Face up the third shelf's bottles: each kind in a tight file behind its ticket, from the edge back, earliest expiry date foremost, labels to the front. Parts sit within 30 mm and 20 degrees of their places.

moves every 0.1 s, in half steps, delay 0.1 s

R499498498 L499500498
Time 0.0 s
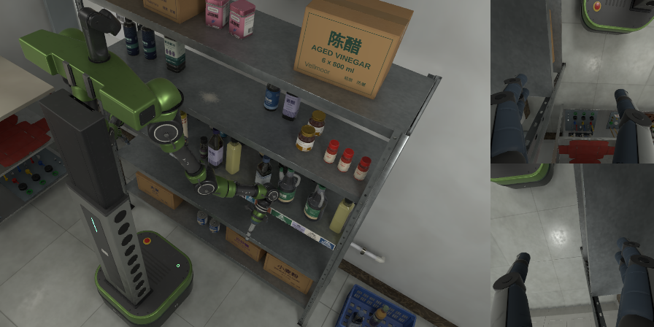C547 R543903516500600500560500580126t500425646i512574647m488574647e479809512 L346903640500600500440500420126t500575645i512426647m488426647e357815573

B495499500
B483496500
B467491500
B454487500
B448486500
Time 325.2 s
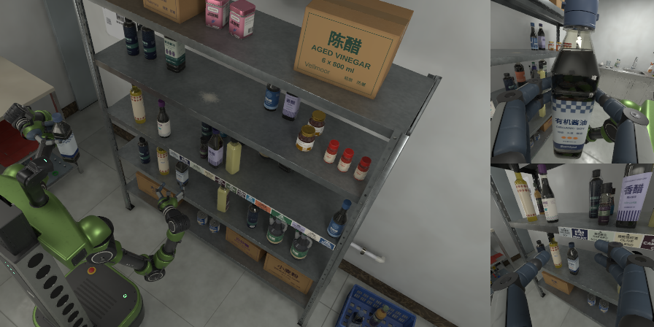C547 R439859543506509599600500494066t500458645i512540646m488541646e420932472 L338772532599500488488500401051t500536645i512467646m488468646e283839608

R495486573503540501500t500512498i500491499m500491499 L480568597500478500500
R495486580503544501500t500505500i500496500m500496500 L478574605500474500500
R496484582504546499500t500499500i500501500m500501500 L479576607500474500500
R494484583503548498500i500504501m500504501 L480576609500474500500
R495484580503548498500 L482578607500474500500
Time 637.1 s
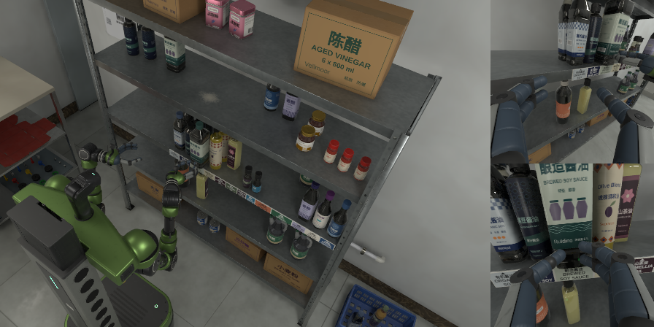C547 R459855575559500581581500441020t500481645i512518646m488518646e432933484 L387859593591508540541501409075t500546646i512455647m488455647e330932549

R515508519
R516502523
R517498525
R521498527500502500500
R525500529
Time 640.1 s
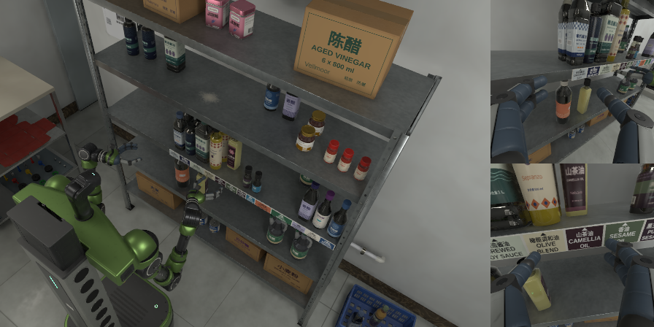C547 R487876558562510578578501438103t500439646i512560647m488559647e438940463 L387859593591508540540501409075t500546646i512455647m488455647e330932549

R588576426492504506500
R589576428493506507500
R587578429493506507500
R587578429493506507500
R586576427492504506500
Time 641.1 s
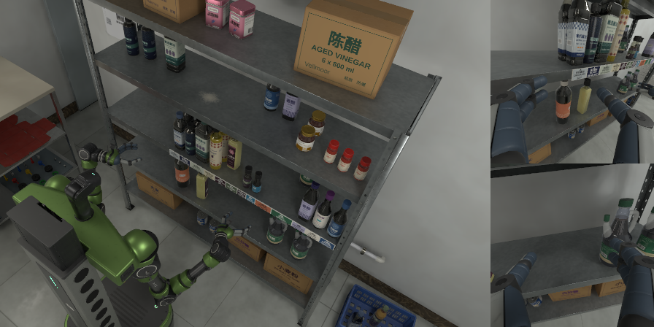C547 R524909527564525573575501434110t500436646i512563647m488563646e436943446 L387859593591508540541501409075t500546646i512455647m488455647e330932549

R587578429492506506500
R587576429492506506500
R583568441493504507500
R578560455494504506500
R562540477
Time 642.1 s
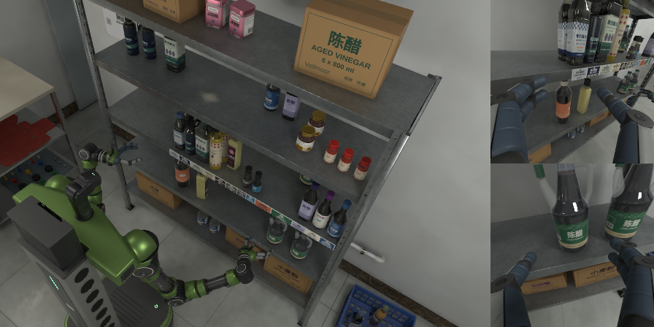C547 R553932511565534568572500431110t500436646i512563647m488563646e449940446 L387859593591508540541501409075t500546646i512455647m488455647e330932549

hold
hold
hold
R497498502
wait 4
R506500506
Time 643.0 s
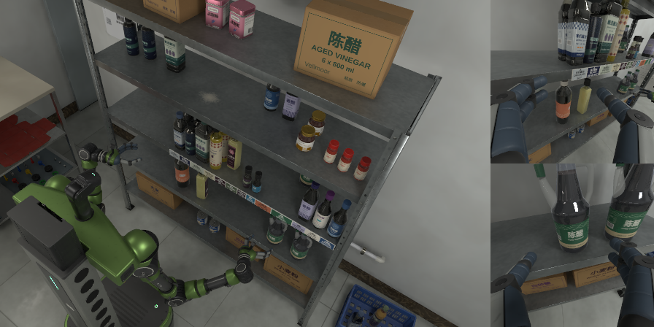C547 R552932511565534568572500431110t500436646i512563647m488563646e449940446 L387859593591508540541501409075t500546646i512455647m488455647e330932549

R514500514
R530498530
R541498542
R548498550
R545498549
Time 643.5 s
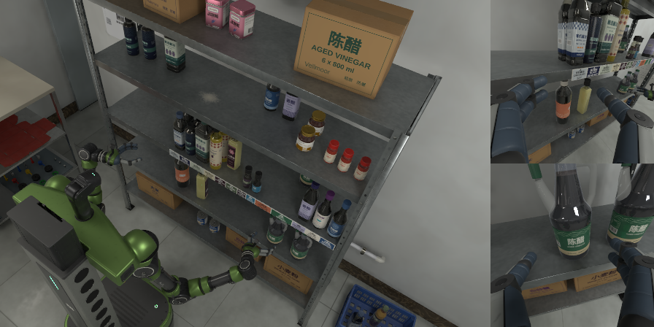C547 R559932517565534568572500431110t500436646i512563647m488563646e455938448 L388859593591508540541501409075t500546646i512455647m488455647e330932549

R542498544
R538498539
R536498536
R533498535
R532498534
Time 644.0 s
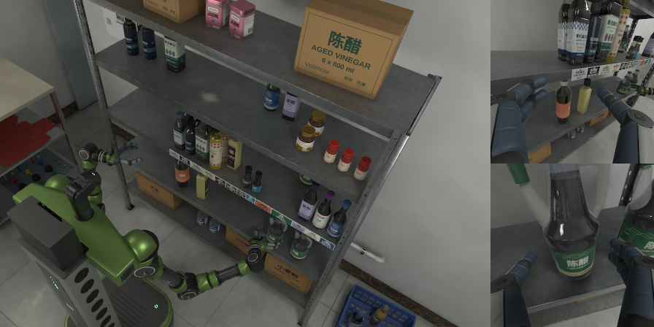C547 R567932526565534568572500431110t500436646i512563647m488563646e462935452 L388859593591508540541501409075t500546646i512455647m488455647e330932549

R528498531
R524498525
R516498516
R508498509
R502498503
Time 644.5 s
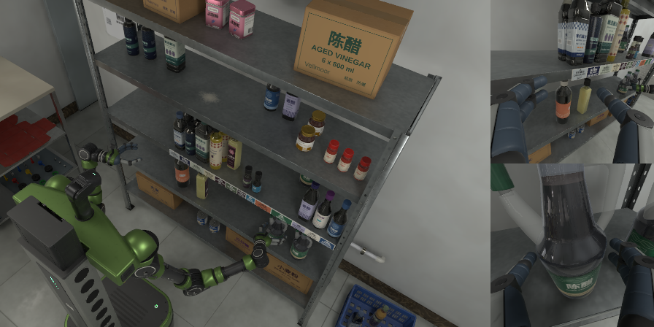C547 R572932531565534568572500431110t500436646i512563647m488563646e468931455 L388859593591508540541501409075t500546646i512455647m488455647e330932549

hold
Rt500504500i500496500m500495500
Ri500495500
Rt500504500i500495500m500495500
Rt500504500i500495500m500494500
Rt500504500i500495500m500494500
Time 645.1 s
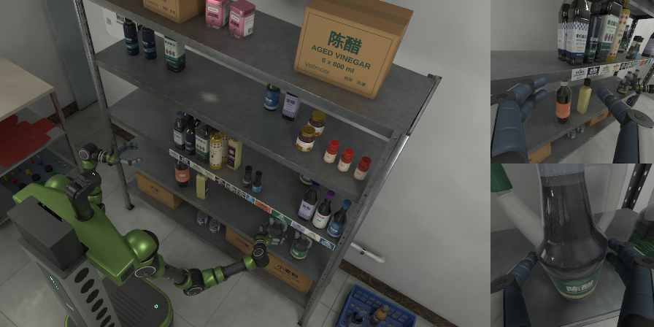C547 R572932532565534568572500431102t500440646i512559647m488559646e469931456 L388859593591508540541501409075t500546646i512455647m488455647e330932549

Rt500504500i500495500m500494500
Rt500504500i500495500m500494500
Rt500504500i500495500m500494500
Rt500504500i500495500m500494500
Rt500504500i500495500m500494500
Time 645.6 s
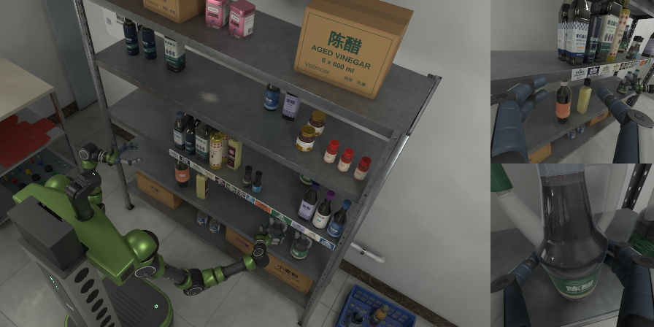C547 R572932532565534568572500431089t500445646i512552646m488550646e469931455 L388859593591508540541501409075t500546646i512455647m488455647e330932549

Rt500505500i500495500m500499500
Rt500505500i500500501
Rt500500499i500499500m500499500
Rt500513500i500488500m500487500
Rt500528497i500475498m500475498
Rt500539492i500467495m500467495
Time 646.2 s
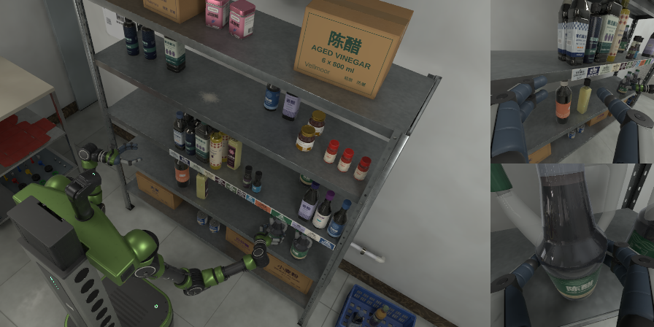C547 R572932532565534568572500431082t500450645i512550647m488549646e469931455 L388859593591508540541501409075t500546646i512455647m488455647e330932549

hold
R499492498t500539490i500466494m500466494
R499488498t500538491
R499478498t500537491
R499468498500502500500
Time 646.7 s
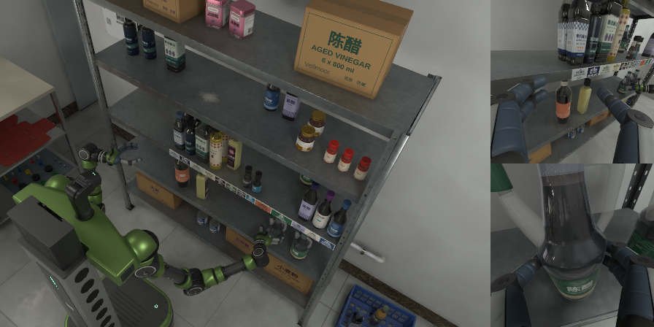C547 R572932532565534568572500431075t500454645i512547646m488546646e469931456 L388859593591508540541501409075t500546646i512455647m488455647e330932549

R499464498
R499470498
R496476498
hold
hold
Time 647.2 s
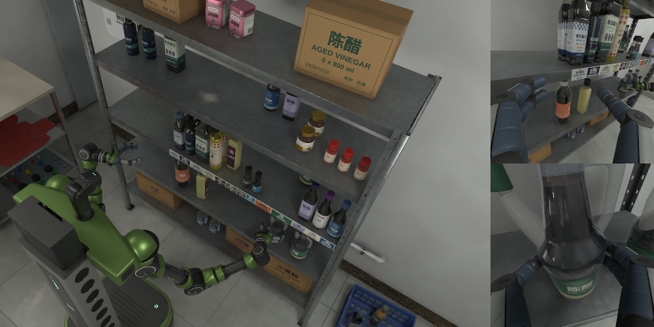C547 R573928532565535567572500430075t500455645i512547646m488546646e469930456 L388859593591508540541501409075t500546646i512455647m488455647e330932549

hold
hold
hold
hold
R497492499
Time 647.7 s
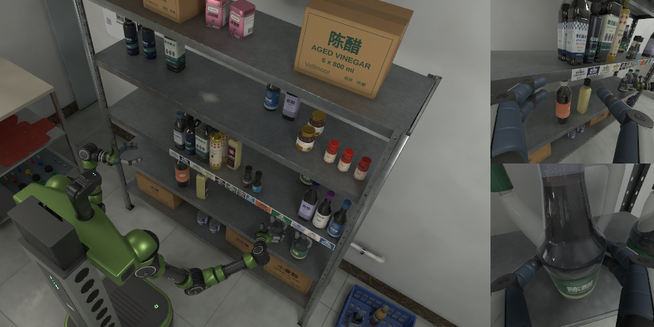C547 R572927532565535567572500430075t500455645i512547646m488546646e469930456 L388859593591508540541501409075t500546646i512455647m488455647e330932549

hold
hold
R492492491
R483492482
R469492468
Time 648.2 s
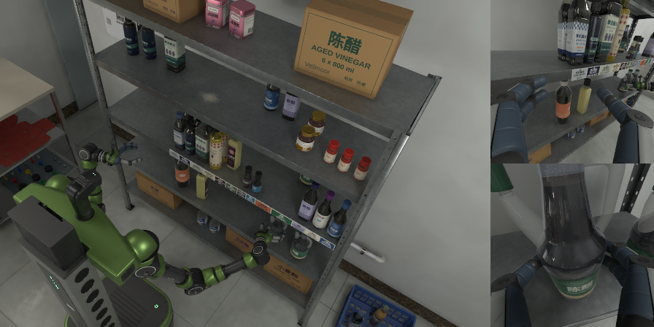C547 R572927532565535567572500430075t500455645i512547646m488546646e469931456 L388859593591508540541501409075t500546646i512455647m488455647e330932549

R457494457
R446494445
R438494436
R428492428
R423488422
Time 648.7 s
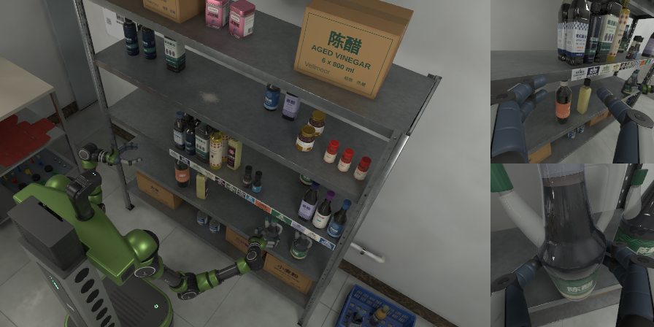C547 R564927523565535567572500430075t500455645i512547646m488546646e461935451 L388859593591508540541501409075t500546646i512455647m488455647e330932549

R428470425501498497500
R442448435
R465414459
R482390476
R496368491
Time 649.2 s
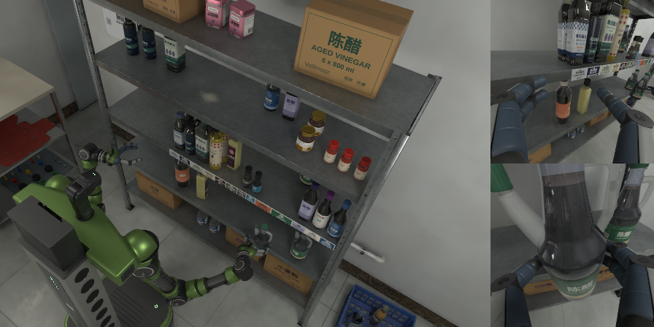C547 R550918508565534568572500431075t500455645i512547646m488546646e453939446 L388859593591508540541501409075t500546646i512455647m488455647e330932549

R499362496
R502358496
R501358494
R501358494502502499500
R501358494
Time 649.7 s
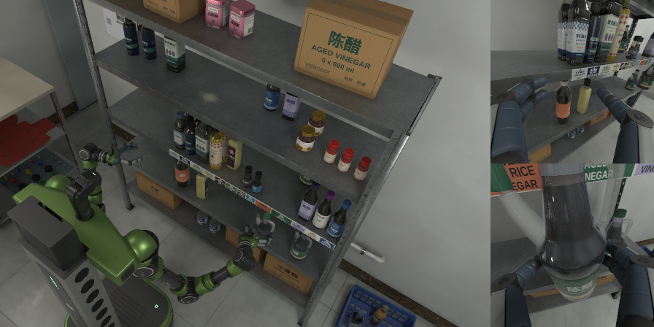C547 R550893507565534568572500431075t500455645i512547646m488546646e466933447 L388859593591508540541501409075t500546646i512455647m488455647e330932549

R502360496
R502358496
R501360497
R499360496
R499364496
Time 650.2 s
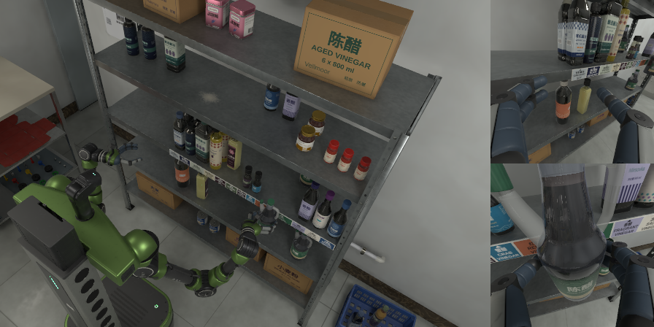C547 R552864506565534568572500430075t500455645i512547646m488546646e486920450 L388859593591508540541501409075t500546646i512455647m488455647e330932549

R499374496
R499398496
R498426497
R498458497
hold
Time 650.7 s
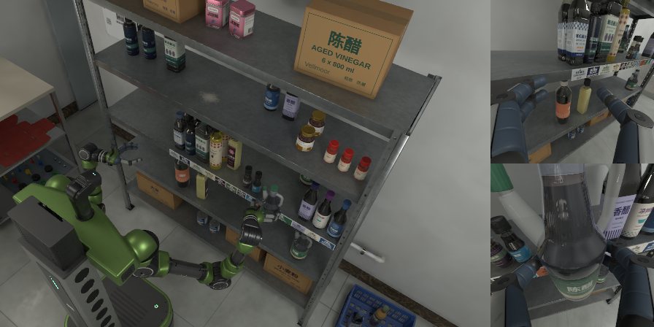C547 R552841506565534568572500430075t500455645i512547646m488546646e500902452 L388859593591508540541501409075t500546646i512455647m488455647e330932549

hold
hold
hold
hold
hold
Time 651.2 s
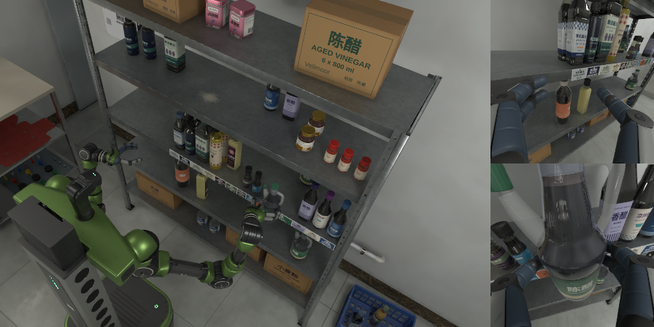C547 R552839506565534568572500430075t500455645i512547646m488546646e501901452 L388859593591508540541501409075t500546646i512455647m488455647e330932549

R494494499
hold
hold
R502494506
R509494513
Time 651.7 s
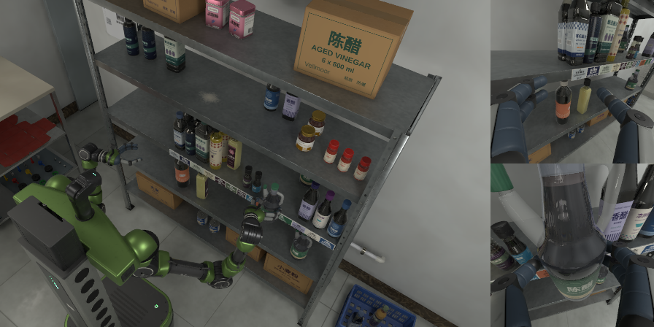C547 R552839506566534568572500430075t500455645i512547646m488546646e501901452 L388859593591508540541501409075t500546646i512455647m488455647e330932549

R525494529
R537494540500502500500
R546494551
R551494555
R554492558
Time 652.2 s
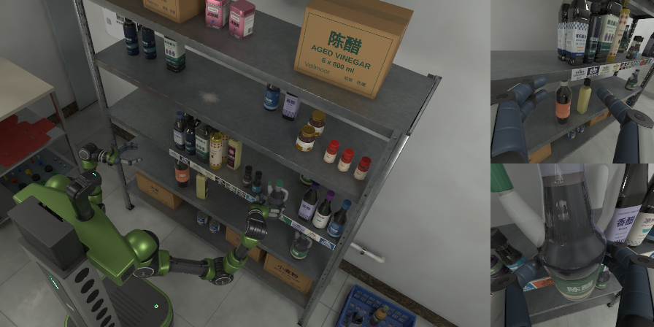C547 R559839512566534567571500430075t500455645i512547646m488546646e502899456 L388859593591508540541501409075t500546646i512455647m488455647e330932549

R554492558
R554492558
R552492556
R552494556
R552492556
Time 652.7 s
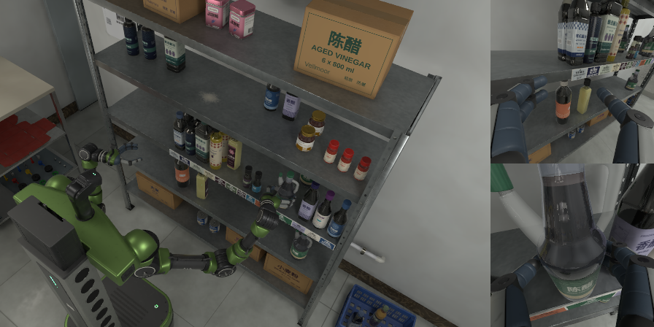C547 R571839525566534567571500430075t500455645i512547646m488546646e504893463 L388859593591508540541501409075t500546646i512455647m488455647e330932549

R549492554
R546492551
R543492546
R539492544
R536494539
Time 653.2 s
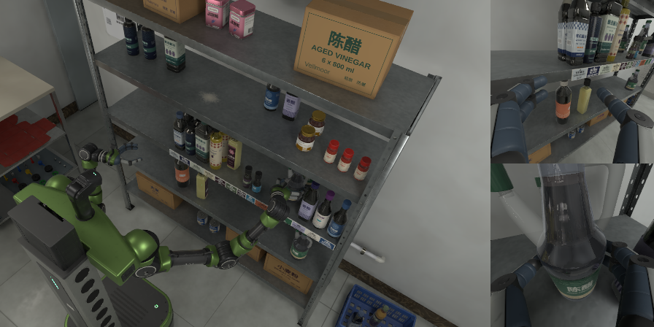C547 R583839537566534567571500430075t500455645i512547646m488546646e505885469 L388859593591508540541501409075t500546646i512455647m488455647e330932549

R533498535
R526506528
R518514524
R509516513
R503512508
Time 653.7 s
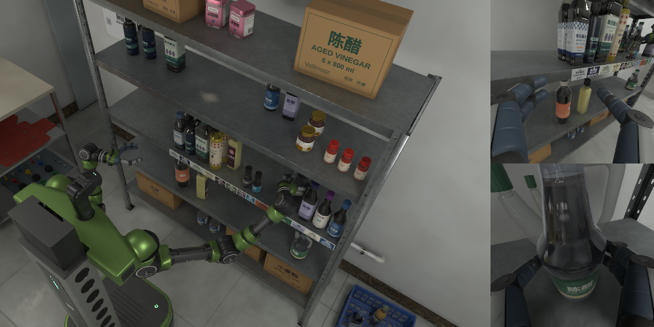C547 R590841545566534567571500430075t500455645i512547646m488546646e506880472 L388859593591508540541501409075t500546646i512455647m488455647e330932549

R498506501
R497500499
R496496498499502498500
R496498498t500528496i500475497m500475497
Rt500510500i500491500m500491500
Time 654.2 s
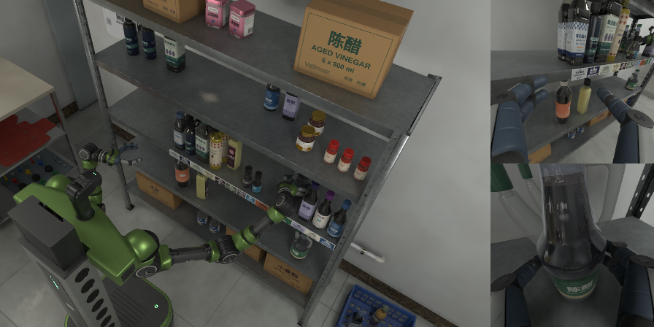C547 R591844546566534567571500430075t500455645i512547646m488546646e506881472 L388859593591508540541501409075t500546646i512455647m488455647e330932549

R496498498500500500500t500499500i500501500m500501500
Rt500498500i500502500m500502500
Rt500497500i500502500m500502500
Rt500497500i500503500m500503500
Rt500488500i500511500m500511500
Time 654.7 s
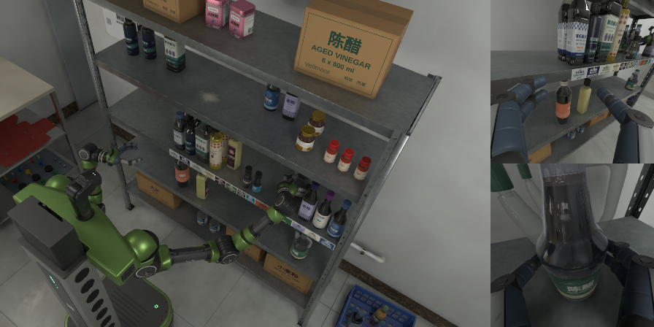C547 R591844545567534566571500429083t500451645i512551646m488550646e506881472 L388859593591508540541501409075t500546646i512455647m488455647e330932549

Rt500486500i500514500m500514500
Rt500490500i500509500m500509500
Ri500501500m500502500
hold
hold
hold
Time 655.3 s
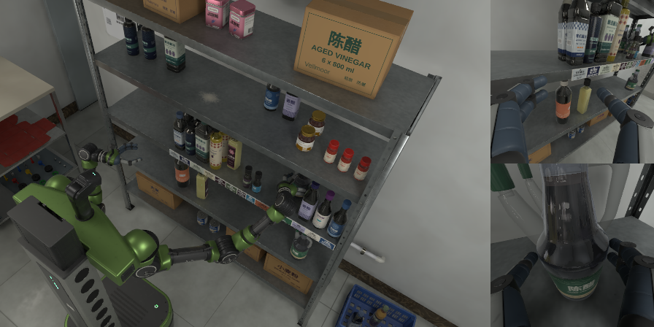C547 R591844546567534566571500429106t500438645i512561647m488561647e506881472 L388859593591508540541501409075t500546646i512455647m488455647e330932549

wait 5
R493498493
R484498484
R470498470
R457496457
R446494445
R441496441
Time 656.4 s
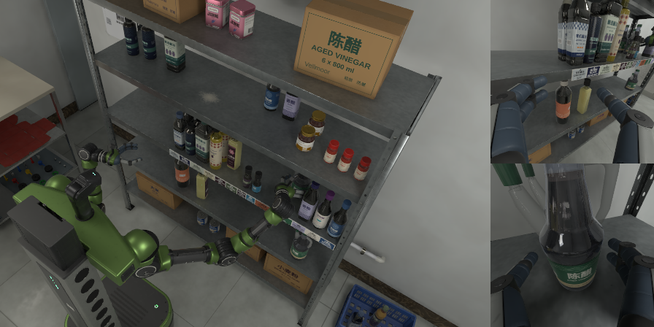C547 R587844542567534566571500429106t500438645i512561647m488561647e505885471 L388859593591508540541501409075t500546646i512455647m488455647e330932549

R440496439
R440498439
R438498440
R438498440
R440498439
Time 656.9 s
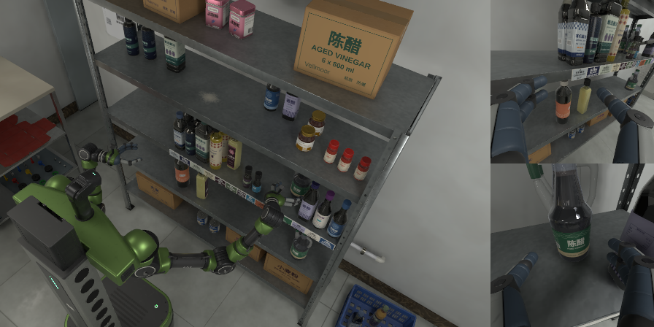C547 R575844529567534566571500429106t500438645i512561647m488561647e502895465 L388859593591508540541501409075t500546646i512455647m488455647e330932549

R440498439
R439498438
R439498438
R439498435
R441498434500498500500
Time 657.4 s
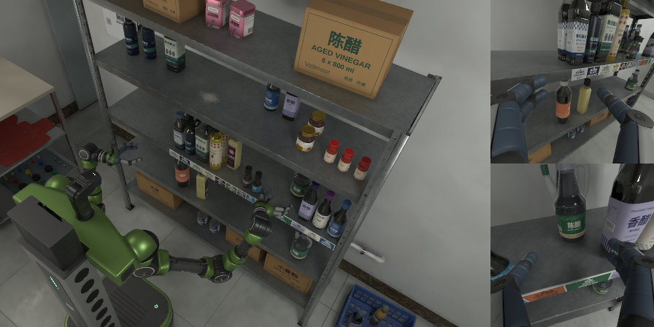C547 R562844516567534566570500429106t500438645i512561647m488561647e500902458 L388859593591508540541501409075t500546646i512455647m488455647e330932549

R453498440
R464498454
R479498473
hold
hold
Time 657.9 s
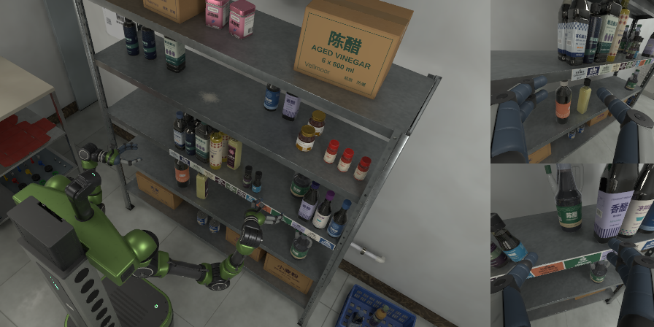C547 R553844505566534567571500430106t500438645i512561647m488561647e499905451 L388859593591508540541501409075t500546646i512455647m488455647e330932549

hold
hold
B500504500
B500511500
B501520500
R492494503500500500500 B501528500
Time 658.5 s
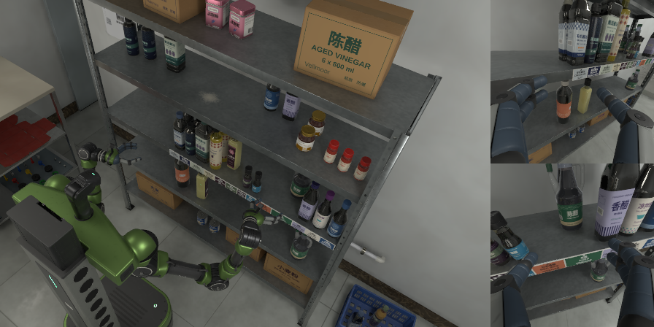C547 R551844505566534567571500430106t500438645i512561647m488561647e497905451 L386859594591508540541501409075t500546646i512455647m488455647e329932550

B502537500
B502544500
B502551500
B502556500
B502562500
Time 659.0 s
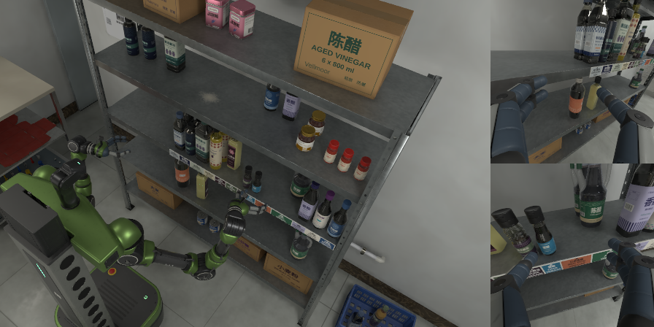C547 R534844519566534567571500430106t500438645i512561647m488561647e482905463 L368859607591508541541501409075t500546646i512455647m488455647e313932561

B502566500
B502570500
B503573500
B503575500
R497498499 B503576500
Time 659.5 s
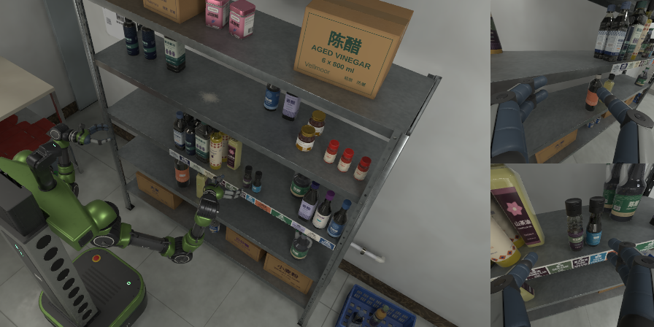C547 R502844541566534567571500430106t500438645i512561647m488561647e448905488 L337859630591508540541501409075t500546646i512455647m488455647e279932586

B503576501
B503575501
B502572500
B502569500
B502565500
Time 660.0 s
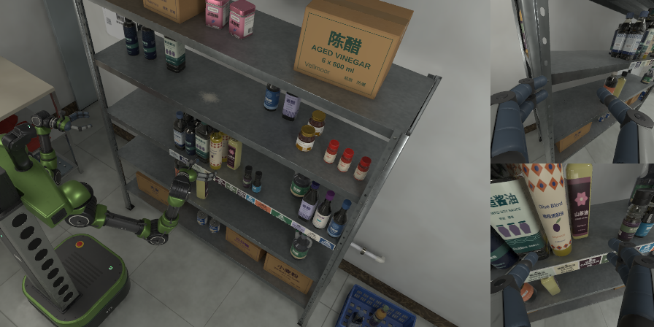C547 R474844562566534567571500430106t500438645i512561647m488561647e423905506 L309860650591508540541500409075t500546646i512455647m488455647e254932604

B503561500
B502556500
B502550500
B502542500
B502534500
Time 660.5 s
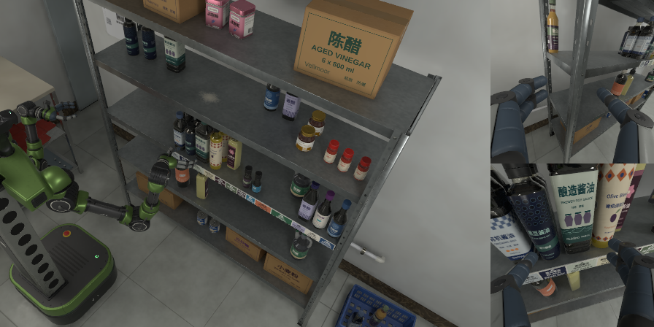C547 R450843579566534567571500430106t500438645i512561647m488561647e398905524 L285860668591508540541500409075t500546646i512455647m488455647e229932622

B501526500
B500519500
B500510500
hold
hold
